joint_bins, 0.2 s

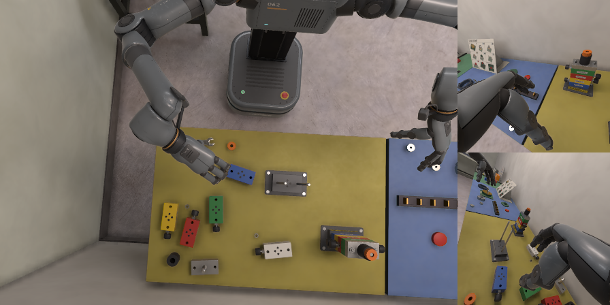R joints 54 71 -19 102 108 -72 -8, 593 -200 293, 4 29 -96, 61 75 26, 63, tips 17 7 124, 27 86 125, 6 87 125, -16 87 121. L joints 17 91 14 110 -105 88 -103, 519 347 275, 26 -29 -92, -68 -73 4, 96, tips 17 13 122, 29 -106 123, 6 -107 125, -18 -107 121. Torso joints 544. Base. Camera 646 -154 1126, -9 -1 -100, -8 100 0

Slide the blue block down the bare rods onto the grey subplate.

129 124 127 125 128 125 117 169 128 128 128 128 128 128 128 128 128 128 128 128 128 128 128 128 128 128 128 255 128 128 128 128 128 128 128 128 128 128 128 128 128 128 128 128
